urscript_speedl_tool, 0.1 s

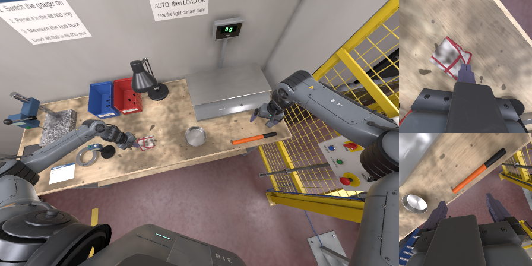R 329 633 311, 0 100 0, 96 0 -28, 94. L -406 832 238, 22 98 -1, -70 15 -69, 0. Base. Camera 901, 0 93 36, 100 0 0

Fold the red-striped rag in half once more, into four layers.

speedl(in_tool([0.000, 0.000, 0.000, 0.00, 0.00, 0.00]), a=5) # right
rq_move(0) # right
speedl(in_tool([-0.024, -0.027, -0.091, -0.12, 0.35, -0.09]), a=5) # left
rq_move(254) # left
set_base([0.000, 0.000, 0.00])
